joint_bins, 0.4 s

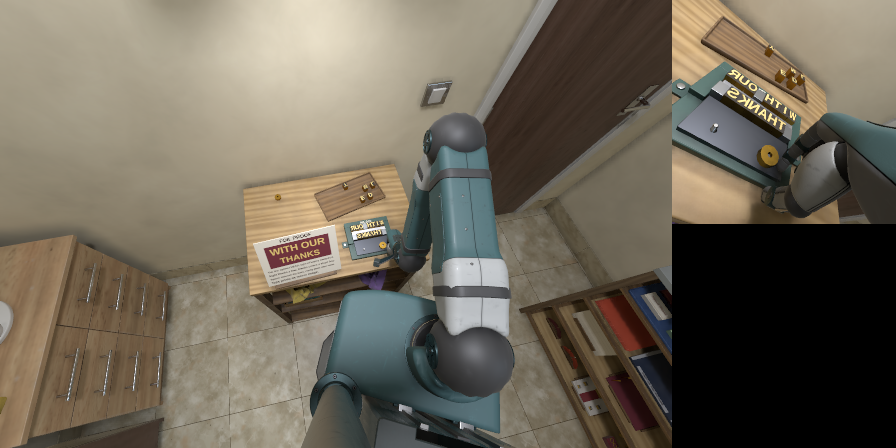R joints -12 69 132 -57 0, 396 89 36, -2 0 -100, 98 21 -2, 12, tips 15 28 125, 15 66 125, 7 43 74. Torso joints 879. Base. Head 14 63. Camera 1 188 950, 44 11 -89, 24 -97 0

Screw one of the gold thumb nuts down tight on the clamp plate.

121 126 120 138 126 52 128 123 129 128 131 128 128 128 128 128 128 128 128 128 128
